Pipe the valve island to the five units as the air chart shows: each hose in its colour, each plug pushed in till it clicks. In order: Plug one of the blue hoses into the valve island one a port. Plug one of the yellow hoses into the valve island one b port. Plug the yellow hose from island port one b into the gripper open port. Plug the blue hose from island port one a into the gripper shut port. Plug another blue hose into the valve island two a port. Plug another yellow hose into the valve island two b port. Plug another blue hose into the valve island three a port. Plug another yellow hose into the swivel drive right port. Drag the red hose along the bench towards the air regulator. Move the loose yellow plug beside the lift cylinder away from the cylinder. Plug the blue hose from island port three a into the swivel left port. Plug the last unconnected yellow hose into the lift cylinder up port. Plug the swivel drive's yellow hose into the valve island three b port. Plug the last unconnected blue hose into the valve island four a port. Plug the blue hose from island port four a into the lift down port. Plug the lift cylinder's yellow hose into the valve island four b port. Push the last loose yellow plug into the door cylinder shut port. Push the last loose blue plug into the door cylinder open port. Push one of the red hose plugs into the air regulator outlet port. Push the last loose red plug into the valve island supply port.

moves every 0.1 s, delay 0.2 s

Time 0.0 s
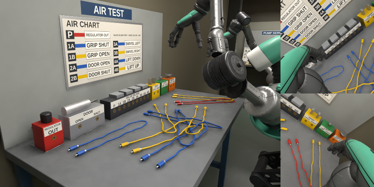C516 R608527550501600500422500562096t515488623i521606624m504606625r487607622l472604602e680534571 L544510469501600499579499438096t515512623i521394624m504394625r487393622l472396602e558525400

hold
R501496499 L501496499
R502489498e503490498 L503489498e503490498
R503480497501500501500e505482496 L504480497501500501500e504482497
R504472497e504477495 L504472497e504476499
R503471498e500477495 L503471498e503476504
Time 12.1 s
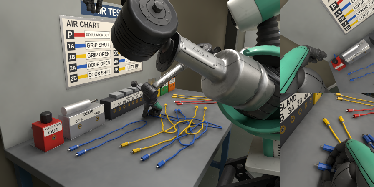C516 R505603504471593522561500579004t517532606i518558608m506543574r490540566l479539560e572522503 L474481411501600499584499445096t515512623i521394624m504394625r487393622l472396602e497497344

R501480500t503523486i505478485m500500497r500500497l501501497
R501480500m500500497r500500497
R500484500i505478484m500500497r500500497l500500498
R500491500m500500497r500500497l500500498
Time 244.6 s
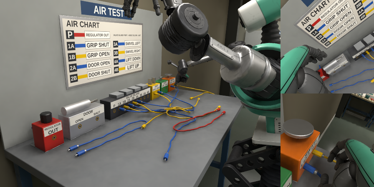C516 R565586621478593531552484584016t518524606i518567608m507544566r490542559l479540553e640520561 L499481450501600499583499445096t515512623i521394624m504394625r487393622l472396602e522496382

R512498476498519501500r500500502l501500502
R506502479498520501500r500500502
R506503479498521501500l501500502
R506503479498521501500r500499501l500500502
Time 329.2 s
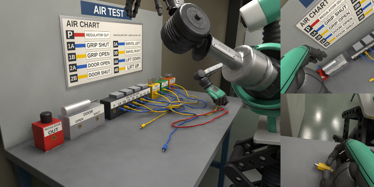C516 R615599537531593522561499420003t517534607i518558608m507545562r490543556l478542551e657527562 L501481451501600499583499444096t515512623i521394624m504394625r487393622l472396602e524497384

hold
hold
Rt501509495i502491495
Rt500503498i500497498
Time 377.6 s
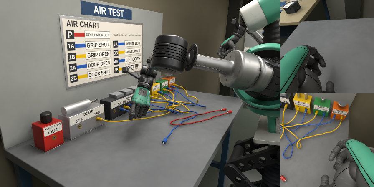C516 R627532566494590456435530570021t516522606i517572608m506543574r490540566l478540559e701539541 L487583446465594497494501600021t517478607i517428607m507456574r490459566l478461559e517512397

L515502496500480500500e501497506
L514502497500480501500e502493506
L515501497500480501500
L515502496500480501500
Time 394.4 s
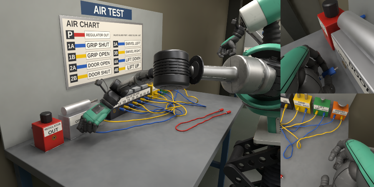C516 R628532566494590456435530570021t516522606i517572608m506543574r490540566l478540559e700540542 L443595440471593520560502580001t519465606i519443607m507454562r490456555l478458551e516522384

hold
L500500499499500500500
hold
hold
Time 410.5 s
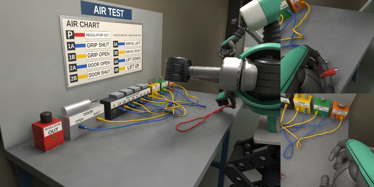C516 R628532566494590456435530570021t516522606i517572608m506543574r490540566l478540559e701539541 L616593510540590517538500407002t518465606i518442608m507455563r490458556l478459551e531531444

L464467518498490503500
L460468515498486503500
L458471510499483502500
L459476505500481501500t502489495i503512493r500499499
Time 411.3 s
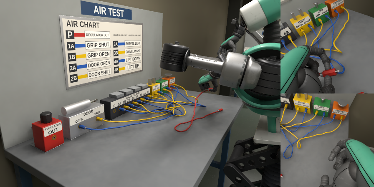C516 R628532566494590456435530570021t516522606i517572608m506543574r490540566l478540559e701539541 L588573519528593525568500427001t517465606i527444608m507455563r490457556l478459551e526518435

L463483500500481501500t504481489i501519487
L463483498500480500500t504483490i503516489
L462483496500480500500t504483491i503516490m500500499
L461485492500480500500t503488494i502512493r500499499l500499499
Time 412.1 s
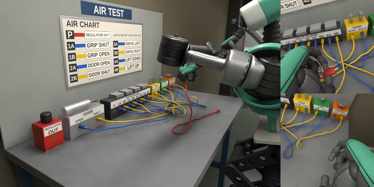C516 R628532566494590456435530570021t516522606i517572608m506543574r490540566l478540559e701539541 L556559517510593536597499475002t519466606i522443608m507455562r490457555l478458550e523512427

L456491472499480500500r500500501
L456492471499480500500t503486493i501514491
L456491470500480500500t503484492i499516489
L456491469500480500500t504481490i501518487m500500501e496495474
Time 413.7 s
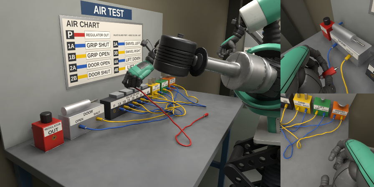C516 R628532566494590456435530570021t516522606i517572608m506543574r490540566l478540559e701540542 L487556464476593528575499566002t520466606i519443608m507455562r489457555l478458550e518513382

L465515458499490501500e507507478
L465517459500491501500
L465519459501493501500
L465523460501494501500t501487494i503512493
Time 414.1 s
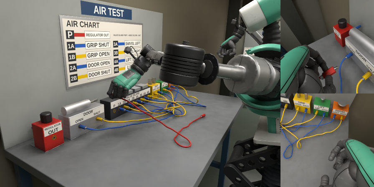C516 R628532566494590456435530570021t516522606i517572608m506543574r490540566l478540559e700540542 L472562447472593524565500576002t520466606i518443607m507455563r490457556l478458551e521517371

L465523462501495501500t501484492i503514491
L465526464t502482490i504516489
L465527465501499502500t501480488i504518487
L465529466501499503500t502478487i505520486
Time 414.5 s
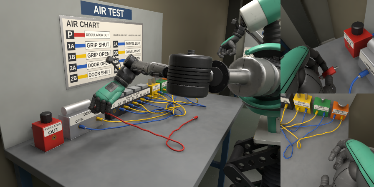C516 R628532566494590456435530570021t516522606i517572608m506543574r490540566l478540559e701539541 L458570430469592522557499582002t520466606i518443607m507455563r490457556l478458551e524522363

L464530470501500503500t502478486i505521485
L464530478501500502500
L465529488
L472523500
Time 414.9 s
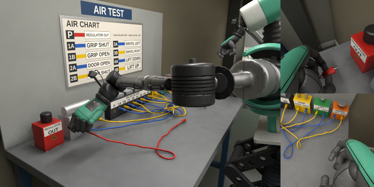C516 R628532566494590456435529570021t516522606i517572608m506543574r490540566l478540559e701539541 L441584414466591523555500583001t520465606i519443607m507455563r490457556l478458551e525526360

L481515508
L491507509
hold
Lt500482490i504518488m500500499r500500499l501500499
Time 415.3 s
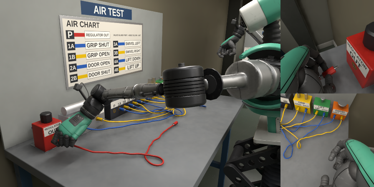C516 R627532566494590456435530570021t516522606i517572608m506543574r490540566l478540559e701539541 L429594412466591523555500584001t520465605i519443607m507455563r490457556l478458551e521529367

L500499501500500501500t500486493i503515491m500499498r500499498l500500499
Lt499491496i502511494
hold
Lm500501501r500500501l501500500
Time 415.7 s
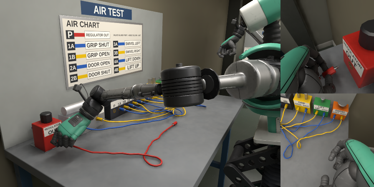C516 R628532566494590456435529570021t516522606i517572608m506543574r490540566l478540559e701539541 L428594413465591523555500584001t520465606i519443608m507455562r490457555l478458550e521529369

hold
hold
hold
hold
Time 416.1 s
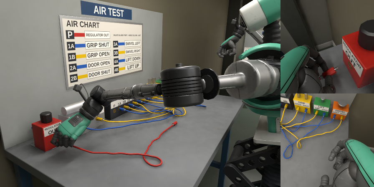C516 R628532566494590456435530570021t516522606i517572608m506543574r490540566l478540559e701539541 L428594413465591523555500584002t519466606i518443608m507455562r490456555l478458550e521529369

L498499502497503496500
L496499503494505493500
L493499505492505491500
L492500506492505492500
L492500506495504495500
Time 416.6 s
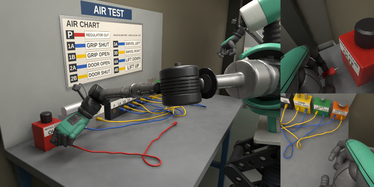C516 R628532566494590456435529570021t516522606i517572608m506543574r490540566l478540559e701539541 L428594414470593521558501582002t519466606i518443608m507455562r490456555l478458550e520529371

L492500505
L494499504499500499500
L496499503
L497499502
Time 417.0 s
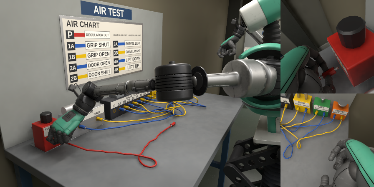C516 R627532566494590456435530570021t516522606i517572608m506543574r490540566l478540559e701539541 L424595416478596515562502578002t519466606i518443608m507455562r490456555l478458550e517529379

L496500501500500501500
hold
Lt501488494r500501500
Lt501485492i503514491l500500501
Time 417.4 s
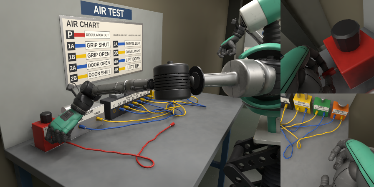C516 R628532566494590456435530570021t516522606i517572608m506543574r490540566l478540559e701539541 L423595417479597514562502579002t519466606i518443608m507455562r490456555l478458550e517530381

Lt502483490i504516489
Lt502480488i504519487
L499499503t503478486i505520485
L497498504t503477485i505521484
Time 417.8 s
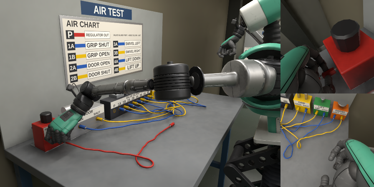C516 R628532566494590456435529570021t516522606i517572608m506543574r490540566l478540559e701539541 L423595417478597514562502579002t519466606i518443607m507455562r490457556l478458551e517530381

L496498505t502478486
L494499506
L493499508
L493499509
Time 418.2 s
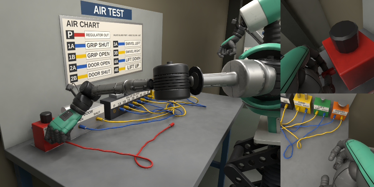C516 R628532566494590456435529570021t516522606i517572608m506543574r490540566l478540559e701539541 L422595417478597514562502579001t518465605i519443607m507455562r490457556l478458551e516530383

L494499509
hold
L495499508
hold
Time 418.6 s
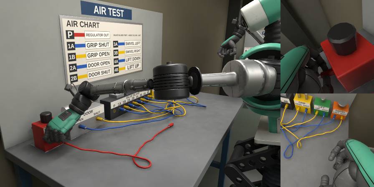C516 R628532565494590456435529570021t516522606i517572608m506543574r490540566l478540559e701539542 L421595417478597514561502579001t515464605i518443607m507455562r490457556l478458551e516530385

L496499508t504483490i504517489
L498499504t501494497i501507497
L500499501t500501500i500501500
L500499500t501501500i500499500
L501500500t501502500i500499499
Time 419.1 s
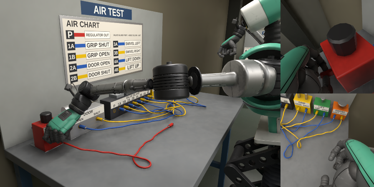C516 R628532565494590456435529570021t516522606i517572608m506543574r490540566l478540559e701539541 L421595417478596514561502579001t514465605i518442608m507455562r490457556l478458551e516530384

L505500499t501502500i500499499
L509499497t500506500i499495499m500501502r500501501l500501501
L512499495t501508501i499493499m500501506r500501502l501502504
L512499496i499494500m500500507r500502506l501501503
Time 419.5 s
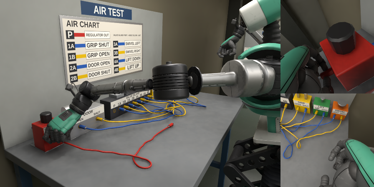C516 R628532566494590456435530570021t516522606i517572608m506543574r490540566l478540559e701539541 L421595418478597514562502578004t515467605i518440608m507455562r490457556l478458551e516530382

L508500497t502501501i500498501m500500506r500501504l501502505
Lm500500506r500502504l500500503
Lr500502503l500500503
Lm500500503r500501503l500500502
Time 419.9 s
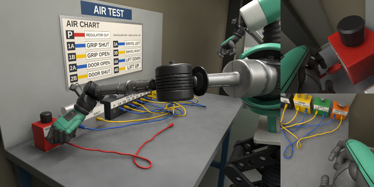C516 R628532566494590456435530570021t516522606i517572608m506543574r490540566l478540559e701539541 L426594416478597514562502578015t516474607i517433608m507456569r490459561l478460555e518529377

Lt500497500i500503500m500500502r500499504l501501503
Lt500496500i500505500l501501502
L500500500501500501500t500496500i500505500
Li501505500
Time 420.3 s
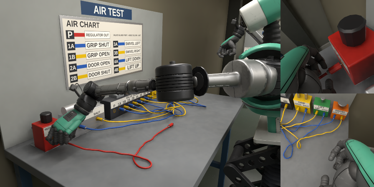C516 R628532566494590456435530570021t516522606i517572608m506543574r490540566l478540559e701539541 L426594416478597514562502578012t517472607i518434608m507456574r490460564l478460559e518529377

Lt501498500i501506500
Lt501498500i501506500
Lt500497500i500503500
L500499500501500501500t500497499i500499499
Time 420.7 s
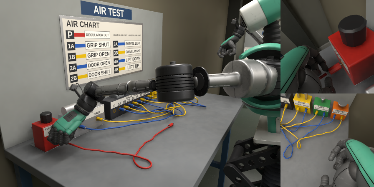C516 R628532566494590456435530570021t516522606i517572608m506543574r490540566l478540559e701539541 L426595416477596515562502578005t517468607i518440608m507456574r490460566l479461560e518529377

Lt500497499
Lt500497500
Lt500497500
L500500500t500497500
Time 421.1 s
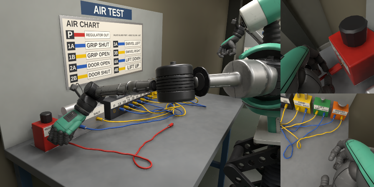C516 R628532566494590456435530570021t516522606i517572608m506543574r490540566l478540559e701539541 L426594416477596516562502578001t518464606i519442608m507456574r490460566l479461560e518529376

L499500501t500499498i500503498
L497500502t501493495i502509495m500500497r500500497l500500498
L495500503t501491494i502511494l501500497
L494499505t502488493i502512493m500500497r500500497
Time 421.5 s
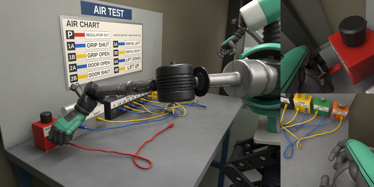C516 R628532566494590456435529570021t516522606i517572608m506543574r490540566l478540559e701539541 L426594416477596516562502579000t517462606i518442607m507456574r490460566l479461560e518529376

L494499507t503486492i503514492m500500497r500500497l501499497
L494499507t503484490i503516490m500500497r500500497
Lt503481488i503519488m500500497r500500497l500500498
Lt504479485i505521486m500500497r500500497l500500498
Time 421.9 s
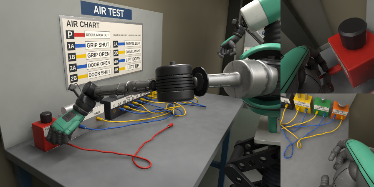C516 R628532565494590456435529570021t516522606i517572608m506543574r490540566l478540559e701539542 L425594416477596516561502579000t517462605i519442607m507456571r490460563l479460556e518530378

Lt504478484i505522485m500500497l500500498
L497500505t504477484i505522484m500500497r500499497l500499498
L500500502m500500497l500499498e501496498
L503500499
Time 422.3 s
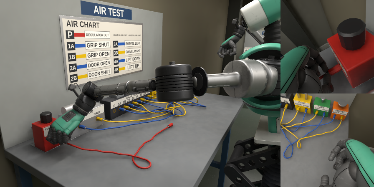C516 R628532565494590456435529570021t516522606i517572608m506543574r490540566l478540559e701539541 L424594416477596516561502579000t517462606i518443607m507456566r490460559l479460553e517530379

Lt504477483i505523483m500499498r499499499l500499499
L502501499
hold
Lt504476483r500498499
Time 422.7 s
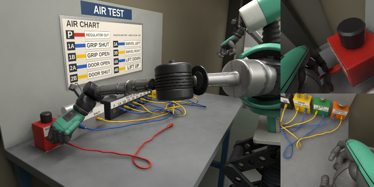C516 R627532566494590456435530570021t516522606i517572608m506543574r490540566l478540559e701539541 L425594416476596516562502579000t517461606i519443608m507455563r490459557l478459552e518528377

Lr500499499
L502500500500500501500t503482488i504518487m500500501r500500501l500500501
L501500499501500501500t501497497i501503495m500501506r500501504l500500503
L501500499t499513500i498489499m499501510r500502508l501502507
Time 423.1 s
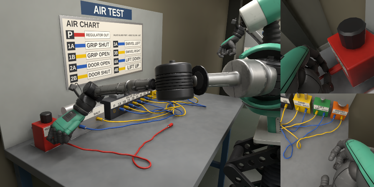C516 R627532566494590456435530570021t516522606i517572608m506543574r490540566l478540559e701539541 L425594416476596516562502579000t518461606i519443609m507455563r490457556l478458551e518529377

Lt499517500i498485499l500502504
L503493498t499517501i498485501m500500506r500501505l500501502
L506485496t499508500i499494500m500500502l500500502
L515478489499500500500t500502500m500500501r500500502
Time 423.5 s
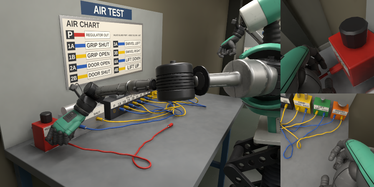C516 R628532566494590456435530570021t516522606i517572608m506543574r490540566l478540559e701539542 L425594416476596517562502579015t517474606i517431607m506456573r490460564l478460557e518529376

L526474483499501499500
L538475486500504499500t500499500
L545478496501510500500l501501501
L545485510501515501500
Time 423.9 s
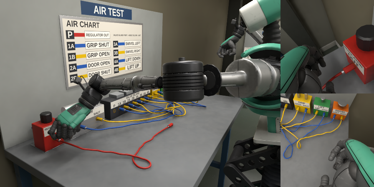C516 R627532566494590456435530570021t516522606i517572608m506543574r490540566l478540559e701539542 L431587412476596516562502578021t517478606i517428607m506456574r490460566l478460559e521526368

L541491522501518501500
L538496530502520500500
L536497532502521500500
L536497532502521500500
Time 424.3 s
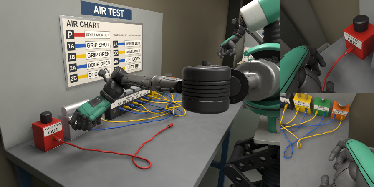C516 R628532566494590456435530570021t516522606i517572608m506543574r490540566l478540559e701539541 L449580415478595522575503566021t517478606i517428607m506456574r490460566l479461560e530526353

L536496532502521500500
L536496532503520499500
L536496531503520499500
L535497530502520500500
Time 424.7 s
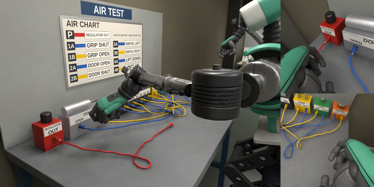C516 R628532566494590456435530570021t516522606i517572608m506543574r490540566l478540559e701539542 L466578430486594531593502538021t517478606i517428607m506456574r490460566l479461560e534527349

L534499528502521500500
L532501525502521499500
L530502521502520499500
L528504517501520500500
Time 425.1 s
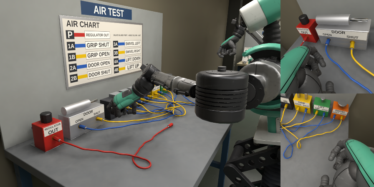C516 R628532566494590456435530570021t516522606i517572608m506543574r490540566l478540559e701539542 L481577442496593536600501510021t517478606i517428607m506456574r490460566l479461560e535528347

L526506514501520500500
L525507513501521499500
L526507513501521499500
L526507513500520500500
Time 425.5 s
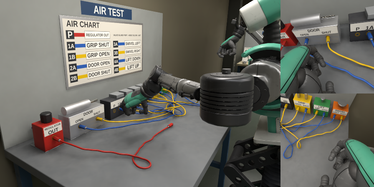C516 R628532566494590456435530570021t516522606i517572608m506543574r490540566l478540559e701539541 L491578449505593537599500485021t517478606i517428607m506456574r490460566l479461560e537529345

L526507513500520500500
L526507513501520500500
L526507513501520499500
L526507514500520499500
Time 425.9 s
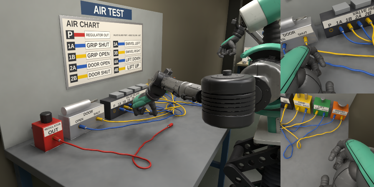C516 R628532566494590456435530570021t516522606i517572608m506543574r490540566l478540559e701539541 L504582455517592534589500453021t517478606i517428607m506456574r490460566l479461560e538530344

L527508515500520499500e491497508
L531512516501517500500e490496510
L534516518501514500500
L531517515500508499500
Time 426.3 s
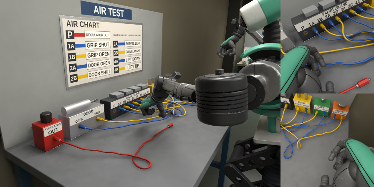C516 R628532566494590456435529570021t516522606i517572608m506543574r490540566l478540559e701539541 L516585460527592528572500431021t517478606i517428607m506456574r490460566l479461560e536529346

L524514512500503499500
L513508506
L506503502
L501500500
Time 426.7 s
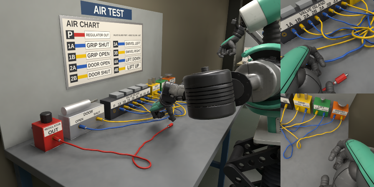C516 R628532566494590456435530570021t516522606i517572608m506543574r490540566l478540559e701540542 L527591466531592525565500424021t517478606i517428607m506456574r490460566l479461560e531529351

hold
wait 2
L505507502t500497500i500504500
L510515504501499499500t500494499i501506499m500500499r500500499l500500499
L511521505t500499500i500501500m500500501r500500499l501500500
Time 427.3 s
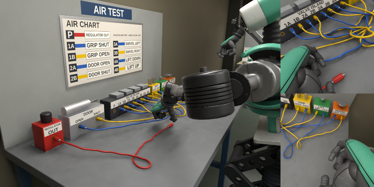C516 R628532566494590456435530570021t516522606i517572608m506543574r490540566l478540559e701539542 L528592466530592526565500424021t517478606i517428607m506456574r490460566l479461560e531529352

L507522504501499500500t500496499i500504499m500500499l500500499
L503519502t501489497i502511496m500500497r500500497l500499498
L501513500t500501500i500501500m501500500r500500501l500500501
L500507499t500504501i499496502m500500502r500500501l500500501
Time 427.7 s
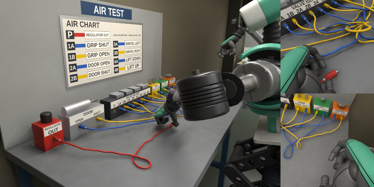C516 R628532566494590456435530570021t516522606i517572608m506543574r490540566l478540559e701539542 L531598468531591527565500424015t517474606i517431607m506456574r490460566l479461559e529531355

Lm500500502
hold
hold
L500499500500500499500t500498501i500503500
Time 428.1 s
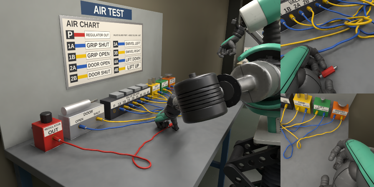C516 R628532566494590456435530570021t516522606i517572608m506543574r490540566l478540559e701539542 L532603468531591527566500425013t517473606i517433607m506456574r490460566l479461559e528533356

Lt501496501i501505500
L500500500501500499500i501505500
L500500500t500497500i500505500
Lt500498500i501505500
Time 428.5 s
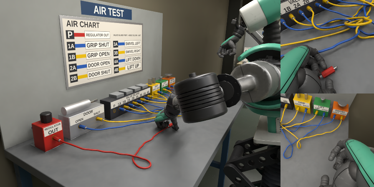C516 R628532566494590456435530570021t516522606i517572608m506543574r490540566l478540559e701539542 L532603468532591527566500425011t518472607i518435608m506456574r490460566l478461559e528532356

Lt500498500i501505500
Lt500497500i501505500
L500499500501500499500t500497500i500505500
L500495500t500497498i500504498
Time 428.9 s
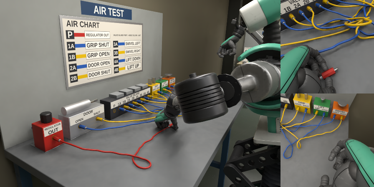C516 R628532566494590456435530570021t516522606i517572608m506543574r490540566l478540559e701539542 L532603468532590528566500425005t518469607i519441608m506457574r490460566l478461559e528532355

L500490500t501488493i502512492m500500498r500500498l500500498
L500482500t503479487i505519486m500500497r500500497l501500497
L500477500t503478486i505520485m500500497
L501477500t503478487i505522485m500500497r500500497l501499497
